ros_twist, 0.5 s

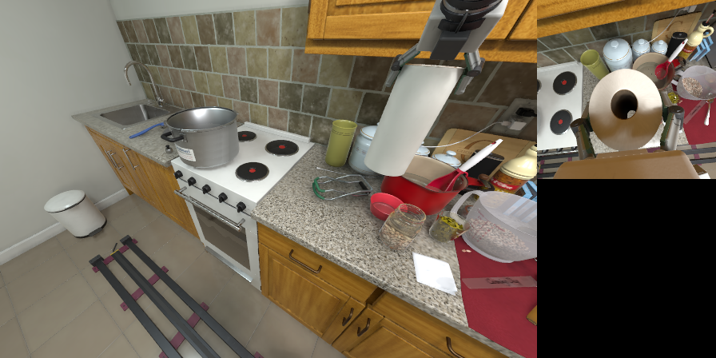R 581 100 1334, 64 -11 -76, -17 -98 0, 105. Base. Head 23 38. Camera 60 234 1412, 73 31 -62, 39 -92 0

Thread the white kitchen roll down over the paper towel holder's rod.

twist: {linear: {x: 0.000, y: 0.000, z: 0.000}, angular: {x: 0.00, y: 0.00, z: 0.00}}
gripper: {position: 0.104}
cmd_vel: {linear: {x: -0.042, y: -0.233}, angular: {z: -0.501}}
head: {pan: 0.00, tilt: 0.00}
